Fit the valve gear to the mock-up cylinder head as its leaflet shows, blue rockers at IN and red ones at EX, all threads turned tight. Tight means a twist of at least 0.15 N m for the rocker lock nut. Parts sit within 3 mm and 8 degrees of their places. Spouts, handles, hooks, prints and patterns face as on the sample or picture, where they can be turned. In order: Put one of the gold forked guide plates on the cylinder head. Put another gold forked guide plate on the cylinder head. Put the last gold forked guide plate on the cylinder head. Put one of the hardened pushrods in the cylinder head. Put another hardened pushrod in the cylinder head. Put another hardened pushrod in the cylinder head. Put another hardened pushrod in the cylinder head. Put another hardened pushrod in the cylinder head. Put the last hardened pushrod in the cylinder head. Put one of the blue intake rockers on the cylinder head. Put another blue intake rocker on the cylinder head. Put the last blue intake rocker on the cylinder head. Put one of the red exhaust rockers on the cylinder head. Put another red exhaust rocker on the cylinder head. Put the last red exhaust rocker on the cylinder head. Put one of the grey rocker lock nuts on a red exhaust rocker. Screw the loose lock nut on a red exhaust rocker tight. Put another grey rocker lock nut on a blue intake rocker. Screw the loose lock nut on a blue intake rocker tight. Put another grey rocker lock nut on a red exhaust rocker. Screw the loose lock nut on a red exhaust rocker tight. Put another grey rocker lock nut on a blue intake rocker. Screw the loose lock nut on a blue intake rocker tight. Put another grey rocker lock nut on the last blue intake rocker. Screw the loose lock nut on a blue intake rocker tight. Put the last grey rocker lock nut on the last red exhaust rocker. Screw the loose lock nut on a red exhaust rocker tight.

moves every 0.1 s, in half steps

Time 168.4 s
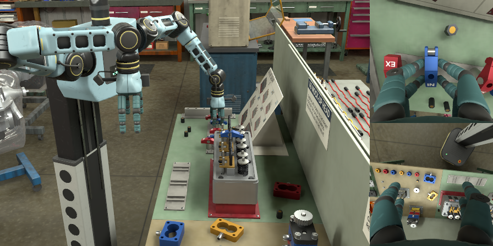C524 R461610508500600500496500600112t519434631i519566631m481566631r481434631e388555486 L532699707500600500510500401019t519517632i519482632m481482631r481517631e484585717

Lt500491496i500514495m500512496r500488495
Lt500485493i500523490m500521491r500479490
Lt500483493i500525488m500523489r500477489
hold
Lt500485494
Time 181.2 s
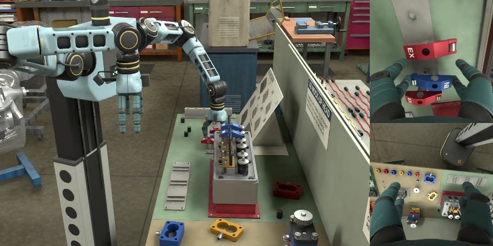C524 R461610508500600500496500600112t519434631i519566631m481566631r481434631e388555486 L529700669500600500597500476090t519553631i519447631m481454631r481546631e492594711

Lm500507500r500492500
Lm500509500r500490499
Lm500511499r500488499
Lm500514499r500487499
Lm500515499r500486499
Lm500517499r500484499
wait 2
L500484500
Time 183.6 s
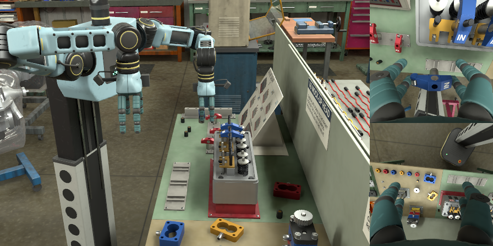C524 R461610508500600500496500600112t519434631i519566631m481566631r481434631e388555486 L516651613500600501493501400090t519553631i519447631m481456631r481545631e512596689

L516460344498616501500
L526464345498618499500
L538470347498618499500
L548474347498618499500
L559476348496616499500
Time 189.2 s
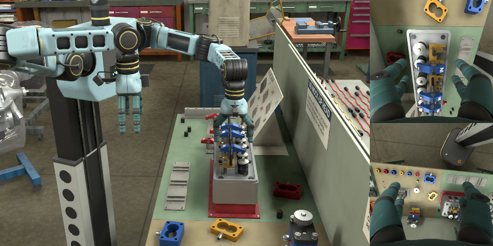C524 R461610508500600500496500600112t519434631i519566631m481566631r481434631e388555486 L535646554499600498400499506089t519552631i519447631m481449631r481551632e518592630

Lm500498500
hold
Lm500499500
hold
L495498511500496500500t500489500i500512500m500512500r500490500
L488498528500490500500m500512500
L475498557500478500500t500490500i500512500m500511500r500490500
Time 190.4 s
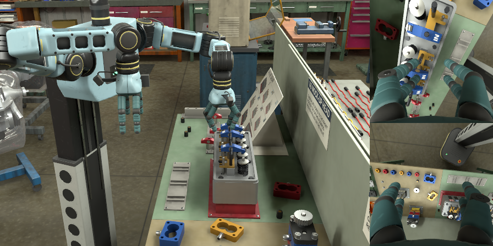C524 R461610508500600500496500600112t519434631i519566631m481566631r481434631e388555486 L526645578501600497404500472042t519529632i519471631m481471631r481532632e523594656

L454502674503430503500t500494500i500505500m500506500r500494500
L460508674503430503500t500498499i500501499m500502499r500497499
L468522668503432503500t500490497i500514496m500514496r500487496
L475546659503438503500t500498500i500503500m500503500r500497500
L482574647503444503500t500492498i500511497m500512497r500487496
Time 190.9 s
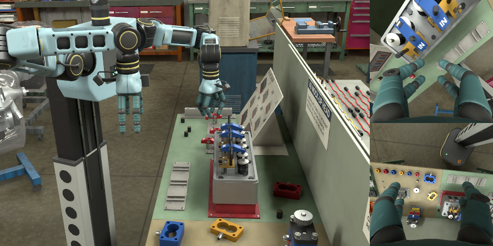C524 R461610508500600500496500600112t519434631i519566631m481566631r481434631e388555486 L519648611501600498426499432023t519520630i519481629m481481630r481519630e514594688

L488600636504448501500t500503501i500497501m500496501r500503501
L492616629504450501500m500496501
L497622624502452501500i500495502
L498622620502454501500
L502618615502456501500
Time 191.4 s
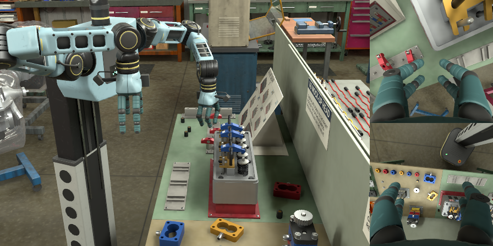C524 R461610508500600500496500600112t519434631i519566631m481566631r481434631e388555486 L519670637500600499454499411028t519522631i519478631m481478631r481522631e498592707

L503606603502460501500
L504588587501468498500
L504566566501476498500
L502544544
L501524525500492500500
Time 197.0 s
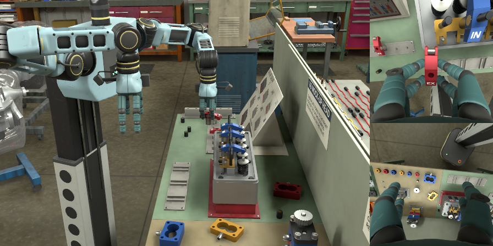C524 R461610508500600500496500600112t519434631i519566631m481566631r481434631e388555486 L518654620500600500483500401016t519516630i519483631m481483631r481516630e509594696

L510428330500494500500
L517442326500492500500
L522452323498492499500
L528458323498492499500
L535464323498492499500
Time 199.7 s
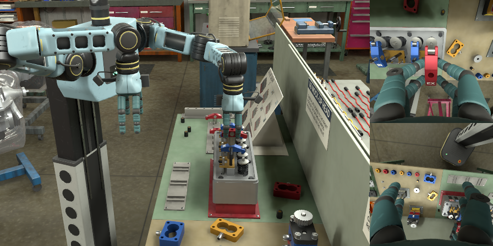C524 R461610508500600500496500600112t519434631i519566631m481566631r481434631e388555486 L533640547500600500494500400016t519516630i519483631m481483631r481516630e514590621

L497532503
L499540504
L499552504
L499564504
L499568504t500487495m500523489
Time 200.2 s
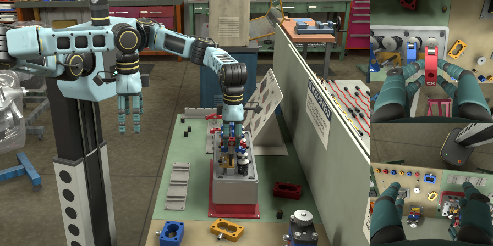C524 R461610508500600500496500600112t519434631i519566631m481566631r481434631e388555486 L533649547499600500494500400016t519516630i519483631m481483631r481516630e514594621

L499564504
L499548504
L499532504
L499516504
hold
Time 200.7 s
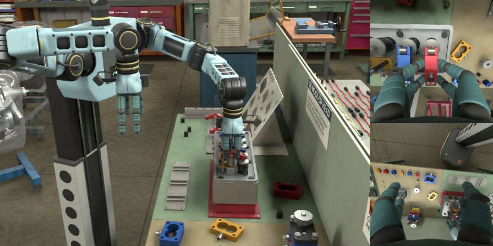C524 R461610508500600500496500600112t519434631i519566631m481566631r481434631e388555486 L533659547499600500494500400016t519516630i519484631m481483631r481516630e512598620

hold
hold
Lt500493498i500512496m500512496r500488496
Lt500499500i500500499m500501500r500501500
Lt500502500i500498500m500498500r500502500
Lt500504500i500496500m500496500r500504500
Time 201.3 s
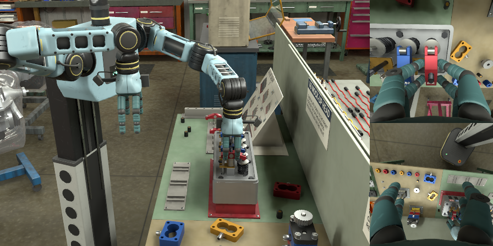C524 R461610508500600500496500600112t519434631i519566631m481566631r481434631e388555486 L533659547499600500494500400020t519518631i519481631m481481631r481518631e512598620

hold
hold
Lt500502500i500498500r500502500
Lt500501500m500499500
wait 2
L499486504
L498470506i500499500
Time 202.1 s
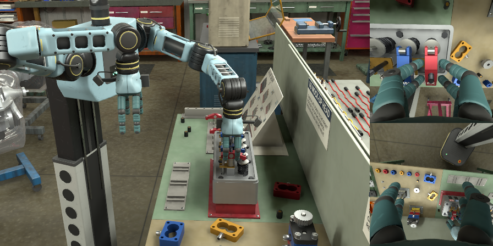C524 R461610508500600500496500600112t519434631i519566631m481566631r481434631e388555486 L533658547499600500494500400026t519521631i519478631m481478631r481521631e512598620

L496446513
L492432529t500501500r500501500
L483434566m500499500
L478448606
L470468647500502500500
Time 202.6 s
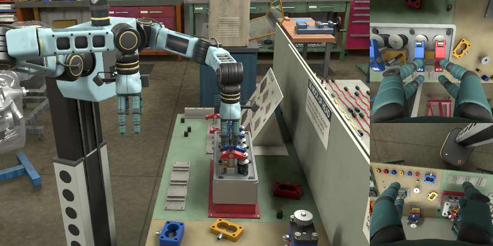C524 R461610507500600500496500600112t519434631i519566631m481566631r481434631e388555486 L531647554500600500494500400028t519522631i519478631m481478631r481522631e518595630

L468484674
L468492689
L469498693502502501500
L472506692
L476516691503504503500
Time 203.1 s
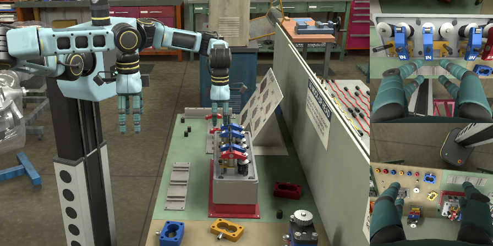C524 R461610508500600500496500600112t519434631i519566631m481566631r481434631e388555486 L526645589501600499493499400028t519522631i519478631m481477631r481522631e521596666

L483532689
L488548686
L493564683502502501500
L496578678502502501500
L500588673
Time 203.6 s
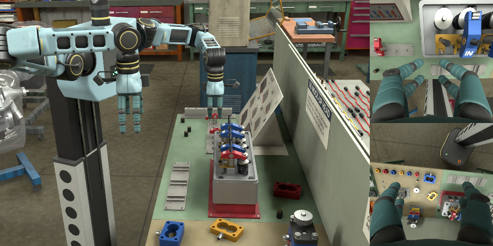C524 R461610508500600500496500600112t519434631i519566631m481566631r481434631e388555486 L524655625500600499491499400028t519522631i519478631m481477631r481522631e506593700

L504594668502502501500
L507598664
L512598662
L515598658502502499500
L516594653501504498500
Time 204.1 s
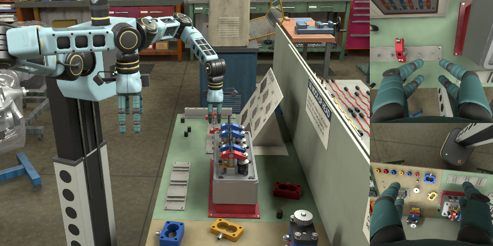C524 R461610508500600500496500600112t519434631i519566631m481566631r481434631e388555486 L527675658499600499490499400028t519522631i519478631m481477631r481522631e489585715

L517582636
L515568615
L510548582
L505532554
L502516528
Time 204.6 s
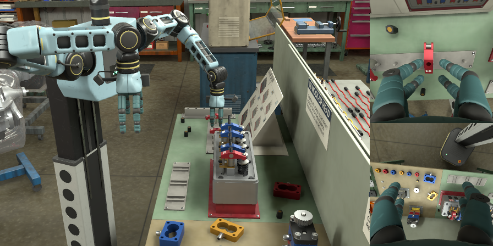C524 R461610508500600500496500600112t519434631i519566631m481566631r481434631e388555486 L530688679500600499488499401028t519522631i519478631m481477631r481522631e485583717

hold
hold
hold
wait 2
L499498498
L497498495
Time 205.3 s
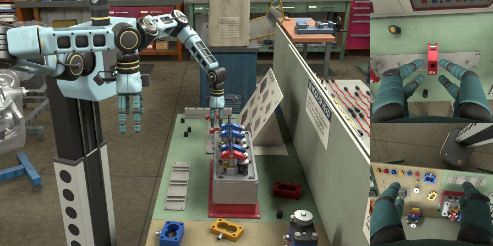C524 R461610508500600500496500600112t519434631i519566631m481566631r481434631e388555486 L530689681500600499489499401028t519522631i519478631m481477631r481522631e485583717

hold
hold
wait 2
L498508499
L498518499
L498536499
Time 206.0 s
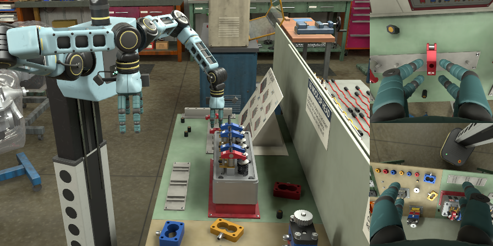C524 R461610508500600500496500600112t519434631i519566631m481566631r481434631e388555486 L530690680500600499489499401028t519522631i519478631m481477631r481522631e485584716

L498548499
L499548498502500501500
L498536499
L498520499
hold
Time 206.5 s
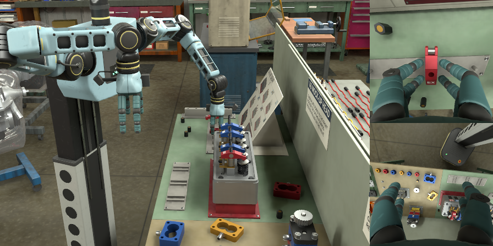C524 R461610508500600500496500600112t519434631i519566631m481566631r481434631e388555486 L530698680499600500489500401028t519522631i519478631m481477631r481522631e489589714

hold
L498500501
hold
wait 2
Lt500496500i500504500m500505500r500495500
hold
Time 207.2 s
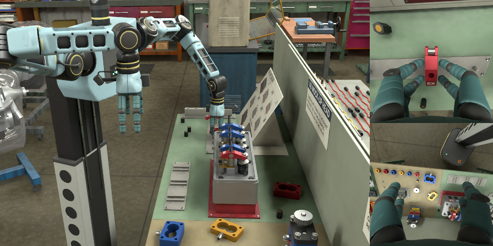C524 R461610508500600500496500600112t519434631i519566631m481566631r481434631e388555486 L530698680500600500489500401025t519520631i519479631m481479631r481520631e489589714

Lt500496500i500504500m500505500r500495500
Lt500496500i500504500m500505500r500495500
Lt500496500i500504500m500502500r500498500
Lt500501500i500501500
Lt500495498i500510497m500511496r500489496
Lt500489495i500518492m500520492r500481492
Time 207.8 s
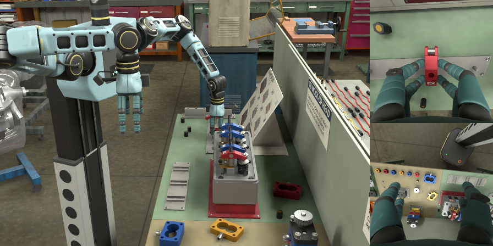C524 R461610508500600500496500600112t519434631i519566631m481566631r481434631e388555486 L530698680500600500489500401019t519518631i519482631m481482631r481517631e489589714

Lt500484493i500524489m500525488r500475488
Lt500485494i500522490
hold
Lm500523489
Li500522490
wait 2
L498486499
L498472499
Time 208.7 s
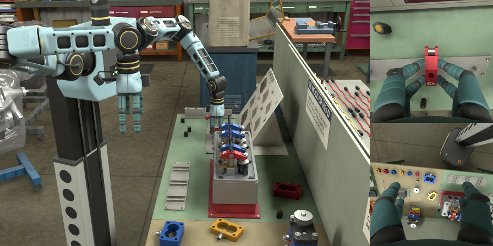C524 R461610508500600500496500600112t519434631i519566631m481566631r481434631e388555486 L530698680500600500489500401016t519516630i519484631m481484631r481516631e489589714

L497444495
L496422486
L492404464
L485396437500498500500
L480392403
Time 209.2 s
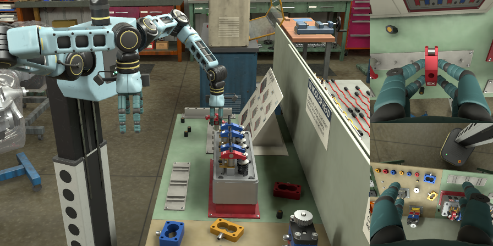C524 R461610508500600500496500600112t519434631i519566631m481566631r481434631e388555486 L529684676500600500489500401016t519516630i519484631m481484631r481516631e484582717

L477392377
L479392363500498500500
L482394355
L485394352
L489394351498498499500e583538443
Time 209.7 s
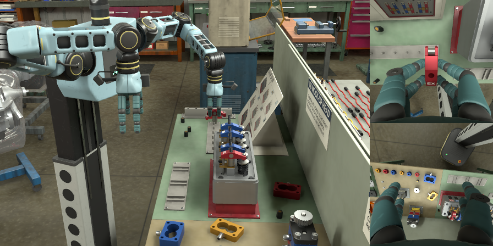C524 R461610508500600500496500600112t519434631i519566631m481566631r481434631e388555486 L526663649500600500490501400016t519516630i519484631m481484631r481516631e490585713

L495396353e598532420
L500400350e606528401
L505410345500498500500
L509420340
L515438334
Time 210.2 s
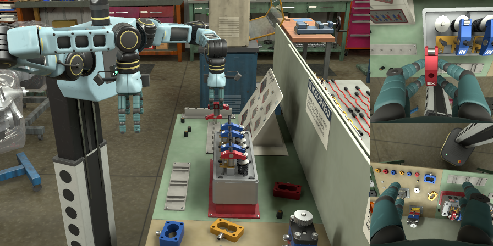C524 R461610508500600500496500600112t519434631i519566631m481566631r481434631e388555486 L526644619500600500492500400016t519516630i519484631m481484631r481516631e511592694

L520452331498498499500
L526470331
L530484338498498499500
L531494357
L528500383499498498500
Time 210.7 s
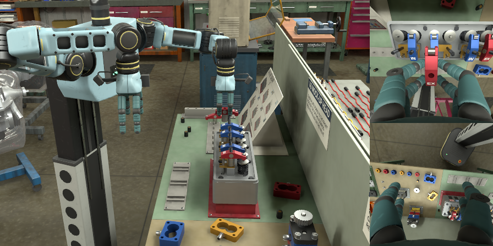C524 R461610508500600500496500600112t519434631i519566631m481566631r481434631e388555486 L531638586499600501493501400016t519516630i519484631m481484631r481516631e522593661

L522502417
L515502448
hold
L504500493
hold
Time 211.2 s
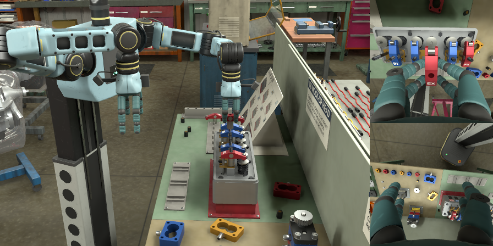C524 R461610508500600500496500600112t519434631i519566631m481566631r481434631e388555486 L534638574500600501494501400016t519516630i519484631m481484631r481516631e523593649

hold
hold
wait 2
L498498506
L500500508
hold
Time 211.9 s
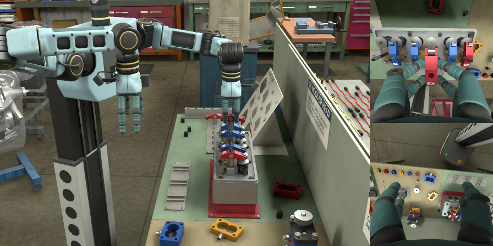C524 R461610508500600500496500600112t519434631i519566631m481566631r481434631e388555486 L535638575501600500494500400016t519516630i519484631m481484631r481516631e523593650

hold
Lt500487495
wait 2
L498502501499500502500
L498508501
L499518502499500504500
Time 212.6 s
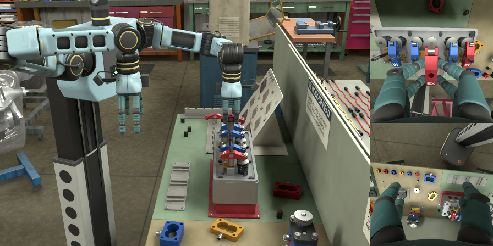C524 R461610508500600500496500600112t519434631i519566631m481566631r481434631e388555486 L535639575500600500494500400016t519516630i519484630m481484631r481516631e523593650

L499526502
L499532502
L499538502
L499550502
L497564503
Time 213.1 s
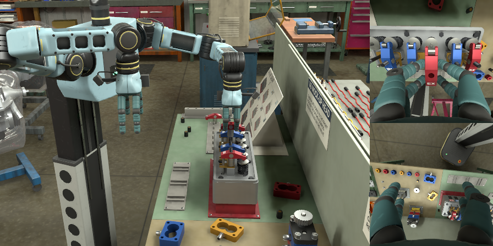C524 R461610508500600500496500600112t519434631i519566631m481566631r481434631e388555486 L535647575498600500494500400016t519516630i519484630m481484631r481516631e522596650

L497568503
L499564502
L499548504
L499532504
hold
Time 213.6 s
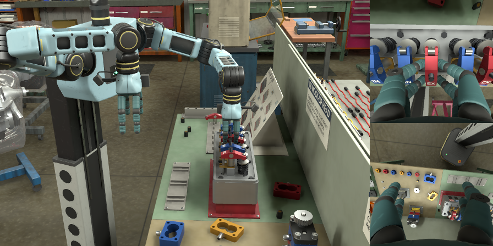C524 R461610508500600500496500600112t519434631i519566631m481566631r481434631e388555486 L535658575499600500494500400016t519516630i519484630m481484631r481516631e521601650

hold
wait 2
L498500501t500490496i500517492m500518492r500482492
Lt500497499i500506498m500506498r500494498
Lt500501500i500499500m500499500r500501500
Lt500503500i500497500m500497500r500503500
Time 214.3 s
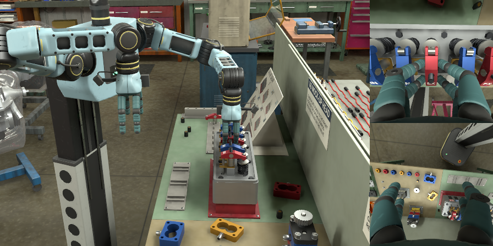C524 R461610508500600500496500600112t519434631i519566631m481566631r481434631e388555486 L535659575499600500494500400019t519518630i519482631m481482631r481518631e521601650

L499498504t500503500i500496500m500497500r500503500
hold
Lm500497500r500503500
Lt500501500
Lt500502501i500499500
Lr500501500
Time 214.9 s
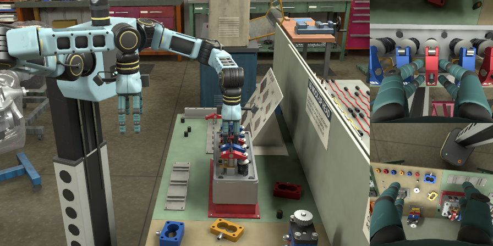C524 R461610508500600500496500600112t519434631i519566631m481566631r481434631e388555486 L535659575499600500494500400026t519521631i519479631m481479631r481522631e521601650

Lm500499500
hold
Lm500498500
hold
hold
L499486502
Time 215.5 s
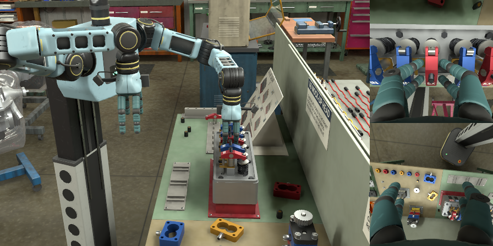C524 R461610508500600500496500600112t519434631i519566631m481566631r481434631e388555486 L535659575499600500494500400028t519522631i519478631m481477631r481522631e521601650

L499470504
L499446512
L498432529500494500500i500499500m500501500
L496434565500466500500
L495448605500434500500
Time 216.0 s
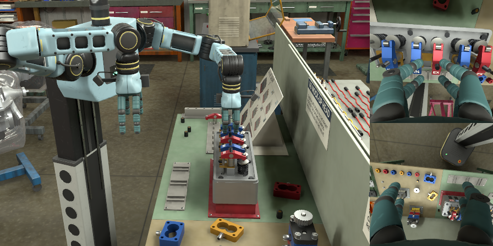C524 R461610508500600500496500600112t519434631i519566631m481566631r481434631e388555486 L535648580499600500502500400028t519522631i519478631m481478631r481522631e522598654

L494468644500406500500
L494484671502390501500
L492494685501384502500
L491502689501382502500
L489512688501384502500
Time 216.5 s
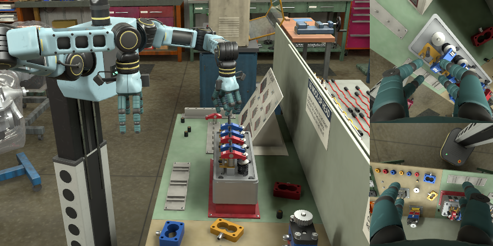C524 R461610508500600500496500600112t519434631i519566631m481566631r481434631e388555486 L534645613500600498569499428028t519522631i519477631m481478631r481522631e515596684

L490526686504386501500
L491542683504388501500
L491558681504390501500
L491568676502390501500
L491572674502392501500
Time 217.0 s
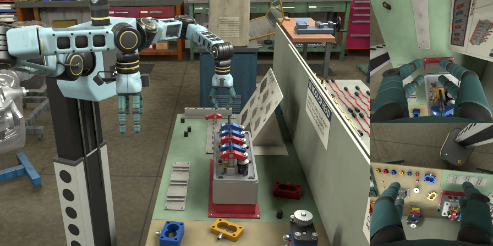C524 R461610508500600500496500600112t519434631i519566631m481566631r481434631e388555486 L533655649500600499600500496028t519522631i519477631m481478631r481522631e494587711

L491574674502392501500
L491574674502394501500
L491574674502394501500e431456528
L491574674502394501500
L491574674502394501500
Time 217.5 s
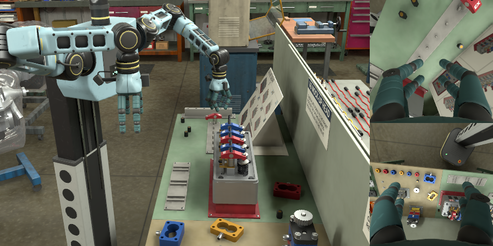C524 R461610508500600500496500600112t519434631i519566631m481566631r481434631e388555486 L532671683500600499577501564028t519522631i519477631m481478631r481522631e478576719

L489574674502392501500
L490572670502394501500
L490568664502396499500
L493560646504410499500
L494550623504426499500
